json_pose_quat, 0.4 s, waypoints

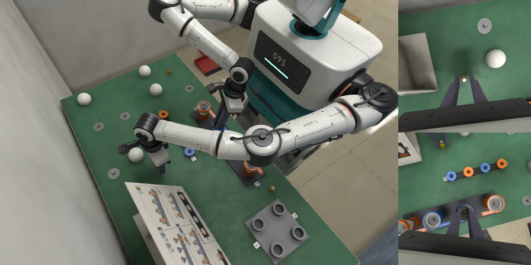R 282 -67 87, 18 -8 -98, -39 -92 0, 20. L 554 -49 36, 1 0 -100, 1 -100 0, 31. Base. Camera 639 329 848, -30 -44 -85, -84 54 1
{"right": {"position": [0.282, -0.067, 0.087], "rotation": [0.019, 0.976, -0.197, 0.096], "gripper": 0.020}, "left": {"position": [0.554, -0.049, 0.036], "rotation": [0.000, -1.000, -0.003, -0.004], "gripper": 0.031}, "base": [0.000, 0.000, 0.000]}

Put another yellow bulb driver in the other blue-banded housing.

{"right": {"gripper": 0.030}, "left": {"position": [0.554, -0.049, 0.037], "gripper": 0.000}}
